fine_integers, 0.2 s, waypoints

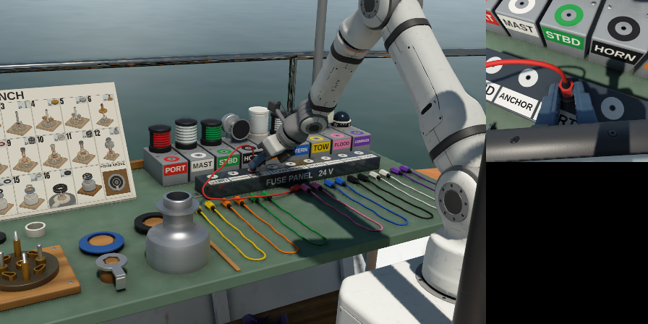R 725 38 912, 64 30 -71, 42 -91 -1, 16. Camera -517 771 1429, 82 -46 -34, -48 -88 3
72481,3784,91151,-26879,-5937,-11149,1638

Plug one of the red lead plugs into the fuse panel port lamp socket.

72466,3688,91314,-26855,-5936,-11210,2838
